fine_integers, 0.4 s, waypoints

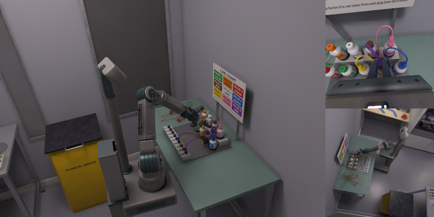R 544 368 169, 69 8 -71, 12 -99 -1, 13. Base. Camera -50 -1080 1295, 16 83 -53, 97 -24 -9
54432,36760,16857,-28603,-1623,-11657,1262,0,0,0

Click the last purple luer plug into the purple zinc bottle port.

54431,36656,14912,-28633,-1504,-11797,0,1,6,-2
